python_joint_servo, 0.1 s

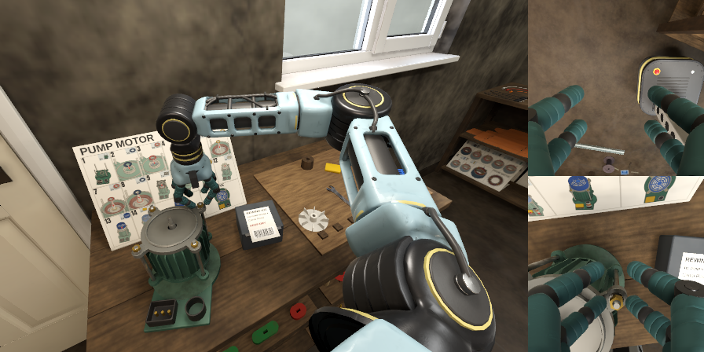R joints 114 57 -110 103 93 -85 163, 504 -278 189, 15 -9 -98, -48 -88 0, 19, tips 18 -18 131, 19 18 131, -19 17 131, -19 -17 131. L joints 129 102 -101 128 -79 115 -60, 303 400 241, 0 0 -100, 0 -100 0, 56, tips 19 36 131, 19 -36 131, -19 -37 131, -19 36 131. Torso joints 621. Base. Head -49 37. Camera 109 -65 575, 52 -60 -61, -76 -65 0
right.servo_j([1.998, 0.993, -1.917, 1.806, 1.626, -1.483, 2.846])
right.gripper.move(0.019)
right.move_thumb(0.018, -0.018, 0.131)
right.move_index(0.019, 0.018, 0.131)
right.move_middle(-0.019, 0.017, 0.131)
right.move_ring(-0.019, -0.017, 0.131)
left.servo_j([2.244, 1.782, -1.765, 2.239, -1.376, 2.012, -1.054])
left.gripper.move(0.056)
left.move_thumb(0.019, 0.036, 0.131)
left.move_index(0.019, -0.036, 0.131)
left.move_middle(-0.019, -0.037, 0.131)
left.move_ring(-0.019, 0.036, 0.131)
torso.move(0.621)
base.move(0.000, 0.000, 0.000)
head.move(-0.861, 0.654)

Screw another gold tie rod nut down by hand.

right.servo_j([1.996, 0.998, -1.913, 1.809, 1.628, -1.477, 2.788])
right.move_thumb(0.019, -0.017, 0.131)
right.move_index(0.019, 0.017, 0.131)
left.move_index(0.019, -0.037, 0.131)
head.move(-0.860, 0.654)
